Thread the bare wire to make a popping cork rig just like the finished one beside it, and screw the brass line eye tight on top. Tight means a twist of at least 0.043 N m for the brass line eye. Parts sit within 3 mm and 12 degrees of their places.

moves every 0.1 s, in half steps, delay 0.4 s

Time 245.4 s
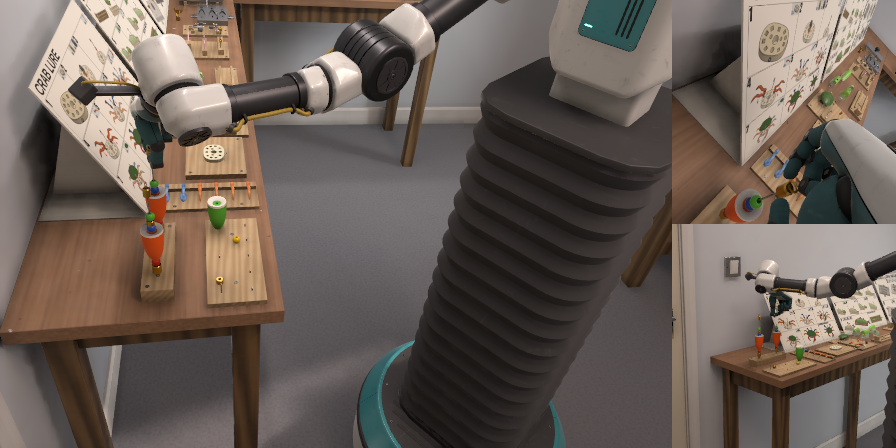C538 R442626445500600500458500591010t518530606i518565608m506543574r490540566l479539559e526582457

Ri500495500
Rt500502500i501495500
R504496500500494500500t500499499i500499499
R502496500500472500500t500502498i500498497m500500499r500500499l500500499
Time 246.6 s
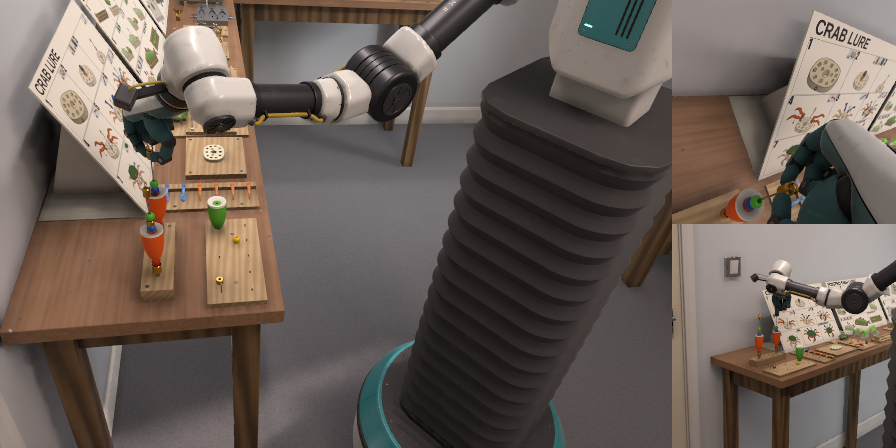C538 R441626445500600501407500537001t518534606i518557608m506543569r490540561l479539556e532598471

R500498498498386500500r500501498l500501498
R502498498498390498500t500505498i501495498m500501498r500501498
R502496498498396498500m500501498l500501498
R502496498498400498500
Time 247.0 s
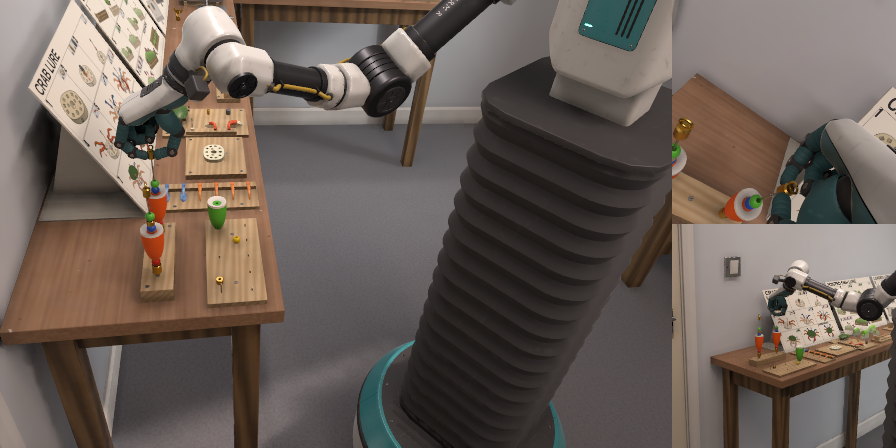C538 R441626445500600501405500469001t518534606i519556608m506544566r490541559l479540553e531602489

R502496498498406498500r499501499
R502496498498422498500
R502496498498434500500
R504496498498440500500
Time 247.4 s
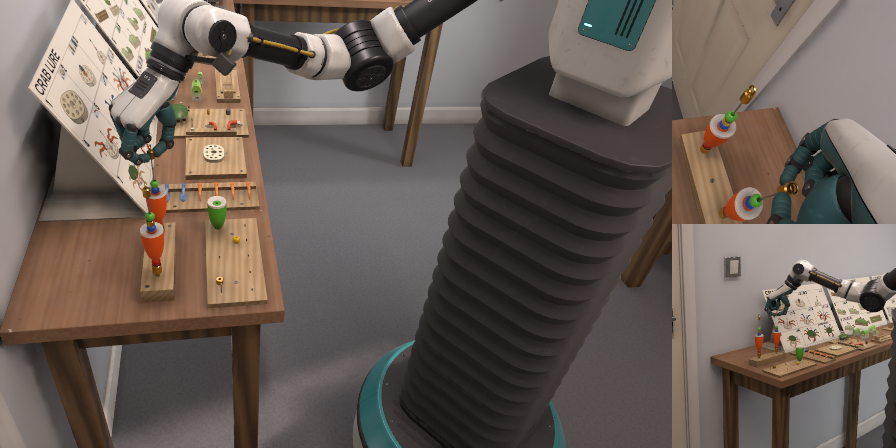C538 R441626444499600501449501414001t518535606i519556608m506544564r490542557l478541551e523594497

R506496498500448500500
R506496498500470500500
R506496500500488500500t500503499i500496498
Rt500502500i500497499m500500501r500500501l501500501
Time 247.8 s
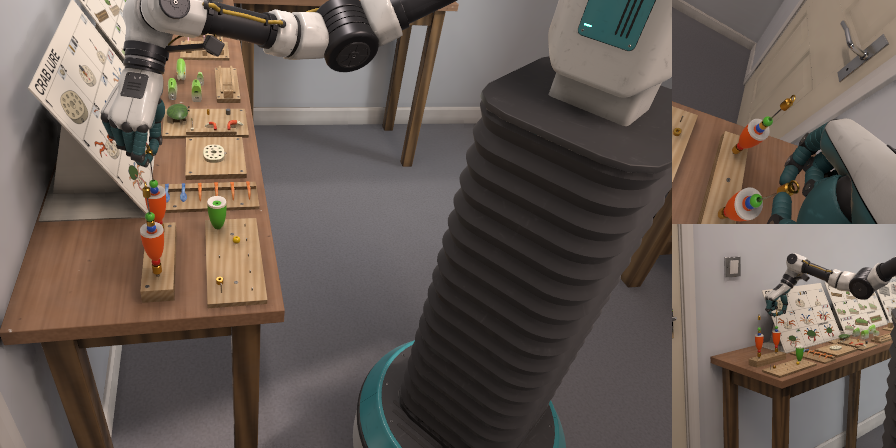C538 R440626444500600500495500400001t518535606i519556608m506544563r490543557l478542551e516582489

Rm500500503r500499502l501499502
Rr500499503l501499503
Rm500500503
R504494500
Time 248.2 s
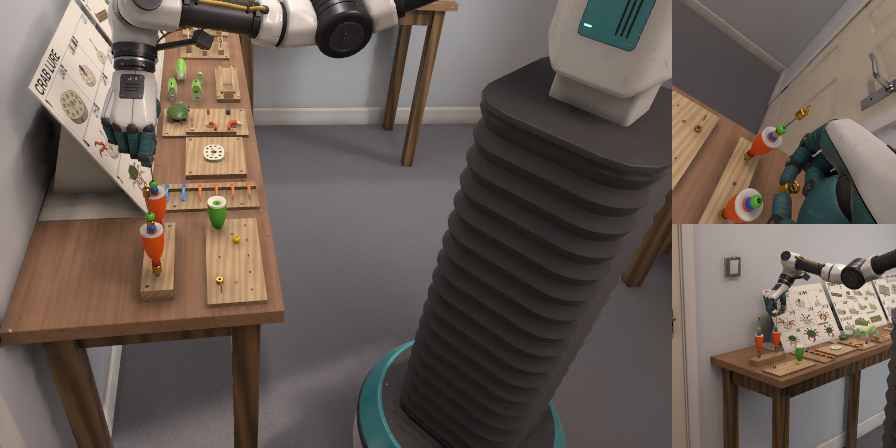C538 R441626444500600499509499400001t518534606i518556608m506544564r490542557l478541552e513576484

R504492502
R506490502
hold
hold
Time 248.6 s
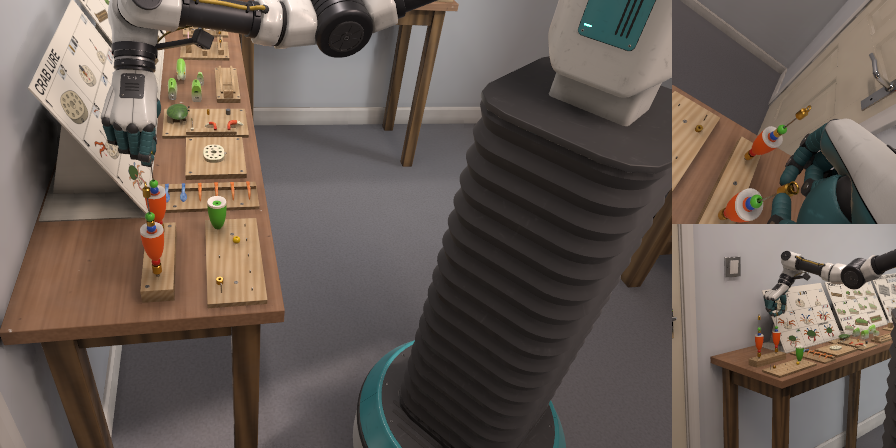C538 R441626444500600500509500400001t518534606i518556608m506544567r490542560l479541554e513576484

hold
R504490498
R504488498
R504486498
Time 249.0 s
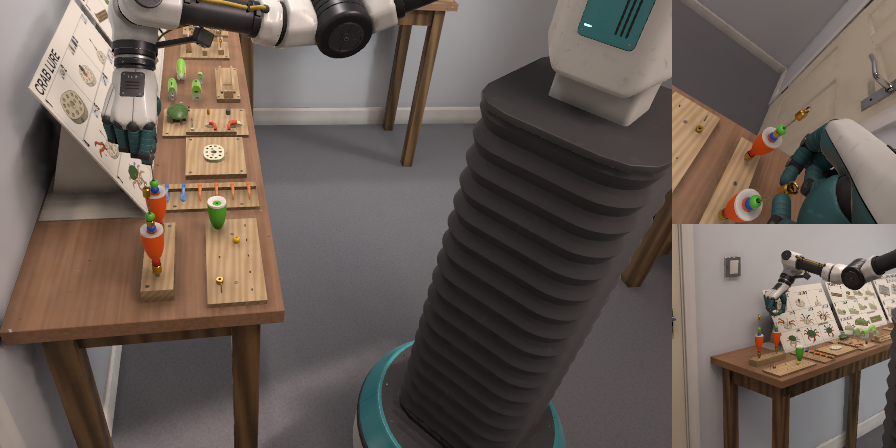C538 R441625444500600500509500400001t518534607i518556609m506544567r490542560l479541554e513577485

R504486498
hold
hold
hold
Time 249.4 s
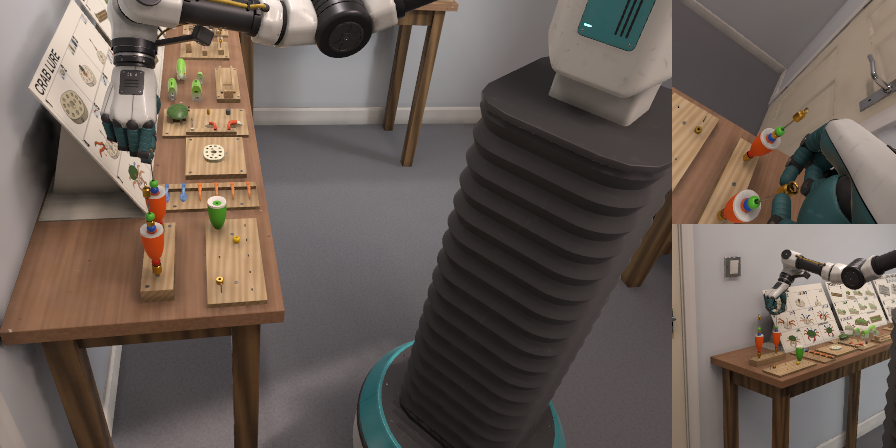C538 R441624444500600500509500400001t518534607i518556609m506544567r490542560l479541554e513576485

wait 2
R506490502
R510486502
R522486503
R538492504500502500500
R554508504500510500500
